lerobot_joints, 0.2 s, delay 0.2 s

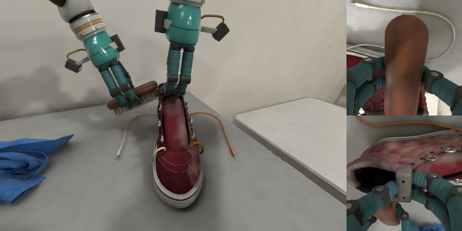R joints 82 46 -64 95 80 -84 -112, 508 -82 949, 15 12 -98, -99 6 -14, 12, tips 0 -15 145, 12 15 146, -12 14 145. L joints 91 34 -80 64 110 -66 -141, 558 8 910, -3 -39 -92, 100 -6 -1, 27, tips 0 22 145, 12 -22 146, -12 -22 146. Torso joints 481. Base. Head -12 30. Camera 196 -19 1061, 85 -18 -50, -21 -98 0
{"right_j1.pos": 82.4, "right_j2.pos": 45.6, "right_j3.pos": -63.5, "right_j4.pos": 95.4, "right_j5.pos": 79.6, "right_j6.pos": -84.0, "right_j7.pos": -111.5, "right_grip.pos": 9, "right_thumb_x.pos": 0.0, "right_thumb_y.pos": -14.5, "right_thumb_z.pos": 145.0, "right_index_x.pos": 11.5, "right_index_y.pos": 14.7, "right_index_z.pos": 145.8, "right_middle_x.pos": -11.5, "right_middle_y.pos": 13.8, "right_middle_z.pos": 145.4, "left_j1.pos": 90.7, "left_j2.pos": 34.0, "left_j3.pos": -80.4, "left_j4.pos": 63.7, "left_j5.pos": 109.7, "left_j6.pos": -65.8, "left_j7.pos": -140.5, "left_grip.pos": 21, "left_thumb_x.pos": 0.0, "left_thumb_y.pos": 22.0, "left_thumb_z.pos": 144.9, "left_index_x.pos": 11.5, "left_index_y.pos": -21.6, "left_index_z.pos": 145.9, "left_middle_x.pos": -11.5, "left_middle_y.pos": -22.2, "left_middle_z.pos": 145.8, "t1.pos": 481.1, "forward.pos": 0.0, "left.pos": 0.0, "turn_left.pos": 0.0, "pan.pos": -12.0, "tilt.pos": 30.1}

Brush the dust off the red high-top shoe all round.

{"right_j1.pos": 82.4, "right_j2.pos": 45.6, "right_j3.pos": -63.6, "right_j4.pos": 95.5, "right_j5.pos": 79.5, "right_j6.pos": -83.9, "right_j7.pos": -111.5, "right_grip.pos": 0, "right_thumb_x.pos": 0.0, "right_thumb_y.pos": 17.0, "right_thumb_z.pos": 126.8, "right_index_x.pos": 11.5, "right_index_y.pos": -10.0, "right_index_z.pos": 133.6, "right_middle_x.pos": -11.5, "right_middle_y.pos": -10.0, "right_middle_z.pos": 133.2, "left_j1.pos": 91.4, "left_j2.pos": 25.2, "left_j3.pos": -77.7, "left_j4.pos": 44.4, "left_j5.pos": 111.5, "left_j6.pos": -71.8, "left_j7.pos": -153.2, "left_grip.pos": 9, "left_thumb_x.pos": 0.0, "left_thumb_y.pos": -8.0, "left_thumb_z.pos": 130.2, "left_index_x.pos": 11.5, "left_index_y.pos": 2.9, "left_index_z.pos": 135.9, "left_middle_x.pos": -11.5, "left_middle_y.pos": 3.0, "left_middle_z.pos": 135.0, "t1.pos": 481.1, "forward.pos": 0.0, "left.pos": 0.0, "turn_left.pos": 0.0, "pan.pos": -12.0, "tilt.pos": 30.2}
